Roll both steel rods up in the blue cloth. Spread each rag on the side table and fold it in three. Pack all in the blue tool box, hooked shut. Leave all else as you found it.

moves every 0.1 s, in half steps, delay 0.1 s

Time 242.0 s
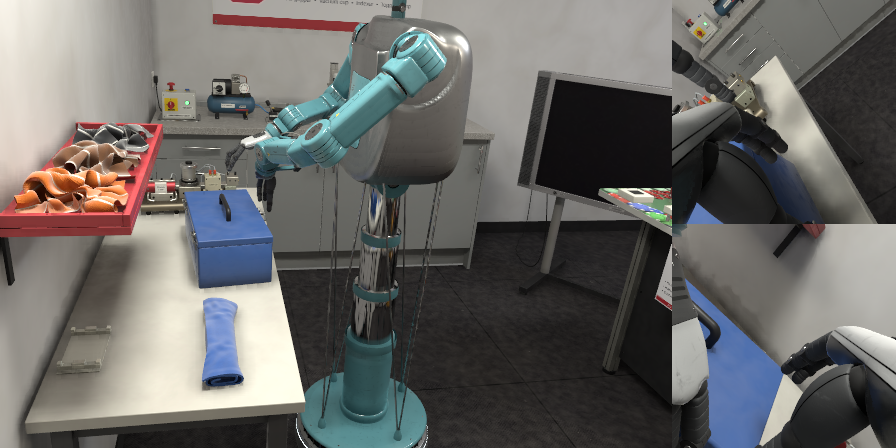C522 R433642696476596490410474465090t515494625i521599626m504599626e504592772 L453660677500600500532500405079t515499625i521405625m504406625e497591596

R502506496499502506500 L520454441500478500500t500501500
R502508496499502506500 L519458432500476500500
R502510496498502504500 L520462430501476498500e530494428
R500512496498502504500 L522466431501476498500e534492432
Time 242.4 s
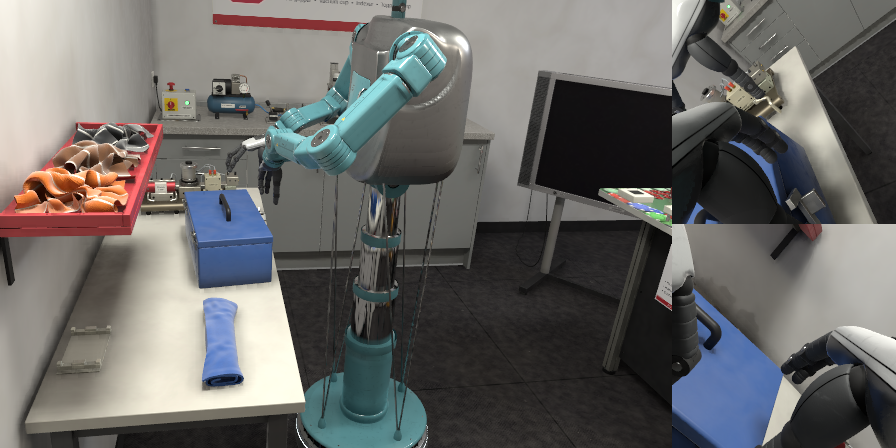C522 R433643696472595490410470467090t515494625i521599626m504599626e507594771 L457650665499600500546501411080t515501625i521405625m504406625e502591580

R499514493498502505500 L524468432500474500500e541494437
R500518491498500505500 L529470430498472499500
R500522489498500505500 L530472426498472499500
R499524487498502505500 L530474426500472500500
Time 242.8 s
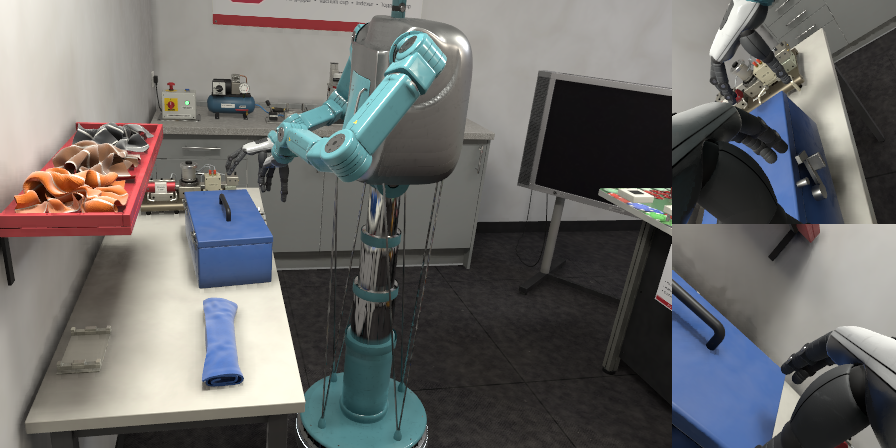C522 R433646694469594489411467468090t515494625i521599626m504599626e509597769 L462643650499600500562501421080t515501625i521405625m504406625e510590566

R499524488498502505500 L527476429500472500500
R500524489499502506500 L524478432499470497500
R500522489499500506500 L518480438499470497500
R500522489498500504500 L512480442500470500500
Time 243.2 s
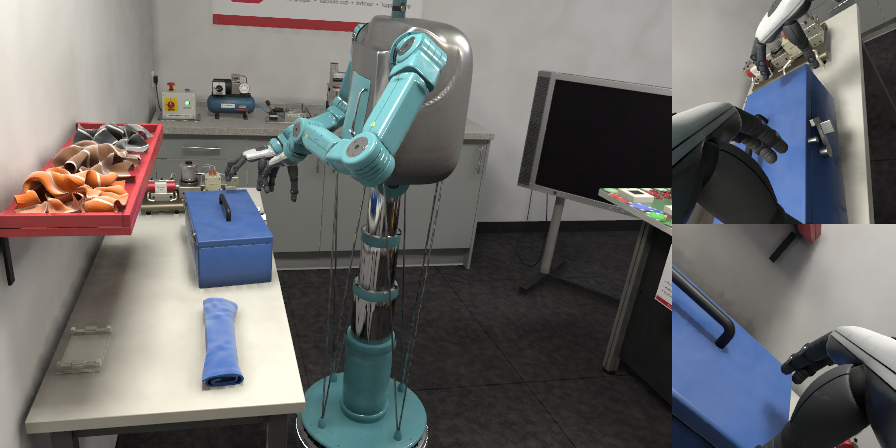C522 R433651692465593488412463470090t515494625i521599626m504599626e512601764 L468637635499600500577501436080t515501625i521405625m504406625e522588555

R500520491498500504500 L508480447501470503500
R498518490 L506480452501468503500
R497516492499500502500 L504482456501466503500
R495516491499500502500 L503482458500466504500
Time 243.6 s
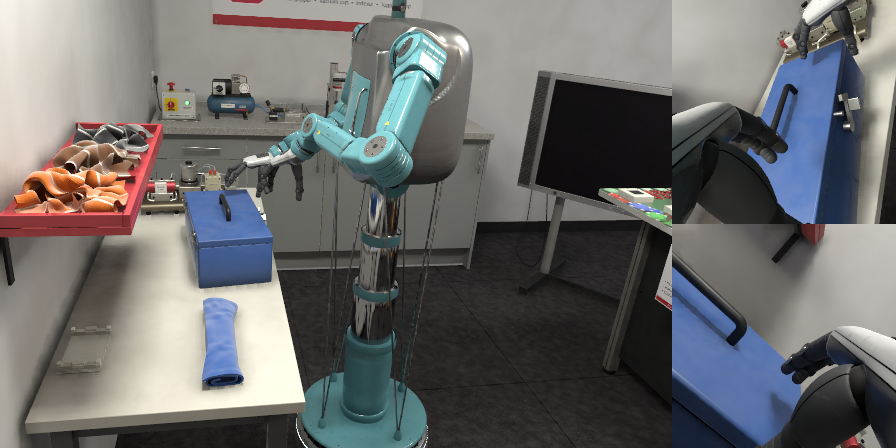C522 R433655690463592487413460470090t515494625i521599626m504599626e514604760 L470633623498600501590502456080t515501625i521405625m504406625e530585549

R494516493499500502500 L503484460498466504500
R494514493499500502500 L504484462499466502500
R496512494499500502500 L502488470501470503500
R495510496 L499490478501476503500e506498496
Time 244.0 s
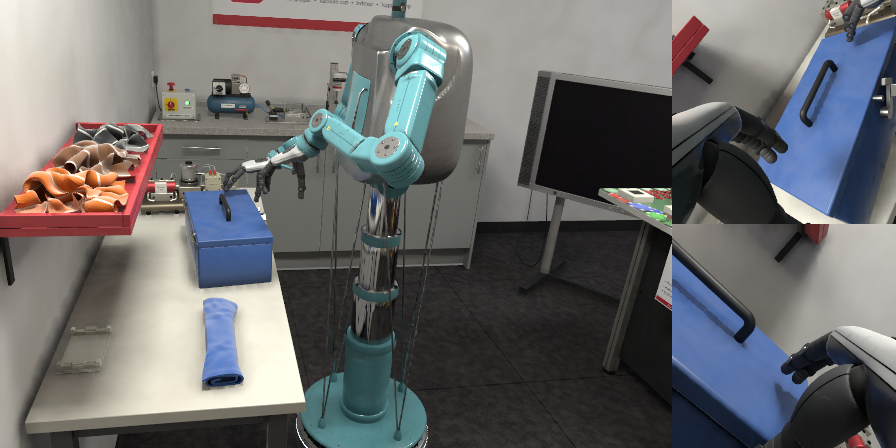C522 R432658688461591486414459470090t515494625i521599626m504599626e515605757 L471629615496600500598504479080t515501625i521405625m504406625e536585547

R496506498499500502500 L498494486499484502500
R496504498 L500496491500490500500
L502498496500494500500
L501500498
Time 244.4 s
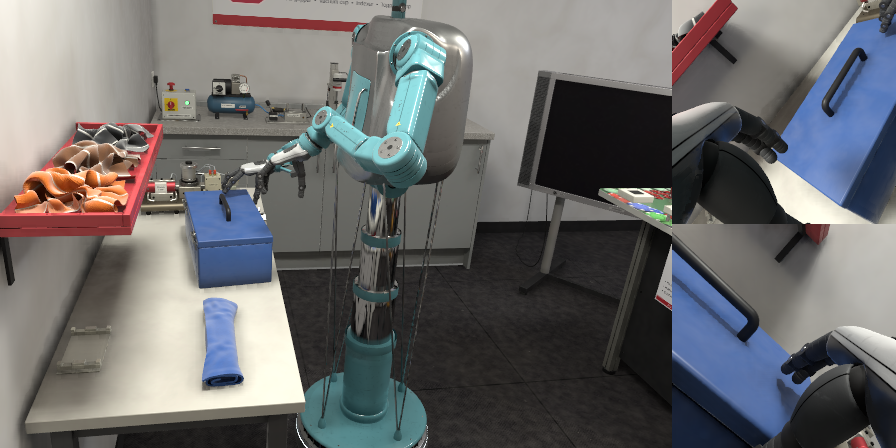C522 R431660687460591486414458470090t515494625i521599626m504599626e515606756 L470628611495600500600505493080t515501625i521405625m504406625e537585547

hold
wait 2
R498500499
R495500498
R493500497
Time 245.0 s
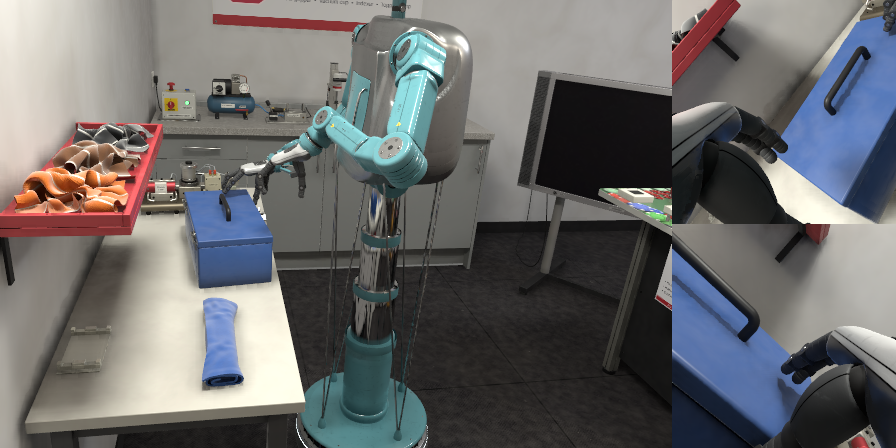C522 R430660687460591486414458470090t515494625i521599626m504599626e515606755 L470628611495600500600505494080t515501625i521405625m504406625e537585547

R493500497
R495500498
R494500499
R494500499
